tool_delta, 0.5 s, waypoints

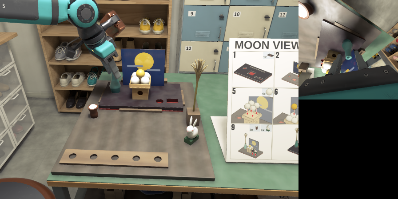R -120 332 705, 30 93 23, -61 0 79, 39. Camera 433, 0 53 85, 100 0 0

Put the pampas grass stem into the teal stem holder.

R475421463501487503500
